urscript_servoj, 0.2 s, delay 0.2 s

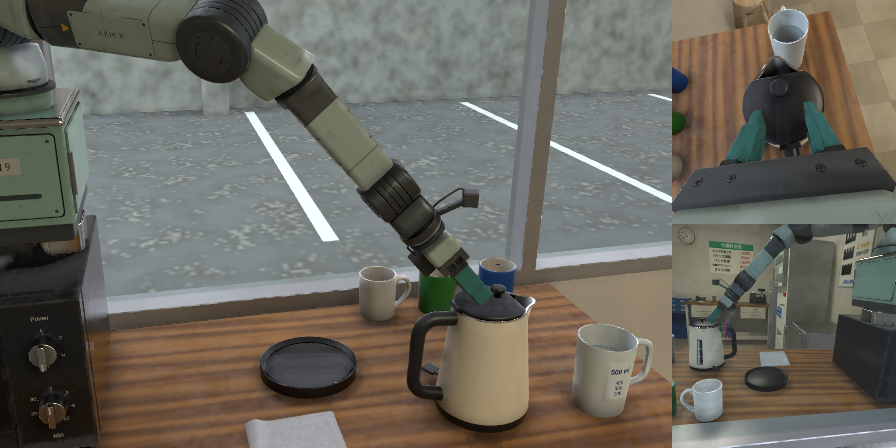R joints 31 88 24 59 -131 4 -88, 698 -238 229, 65 -6 -76, -3 -100 6, 50. Camera 235 -1176 725, 23 91 -36, 97 -24 1
servoj([0.5450, 1.5397, 0.4199, 1.0235, -2.2804, 0.0759, -1.5414])
rq_move(120)

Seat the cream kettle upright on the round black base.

servoj([0.3474, 1.3808, -0.0286, 1.1843, -2.1050, -0.1995, -1.3371])
